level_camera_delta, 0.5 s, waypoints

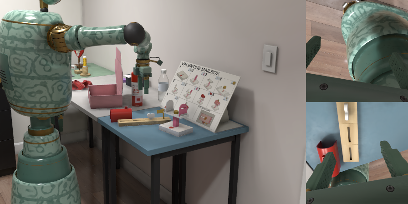R -46 520 1990, 1 100 0, 38 -1 -93, 72. L -530 781 2181, 0 100 0, 55 0 -83, 110. Base. Camera 1484, 0 28 96, 100 0 0

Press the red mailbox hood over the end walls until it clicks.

R397553566501519501500 L500500500 B500500500
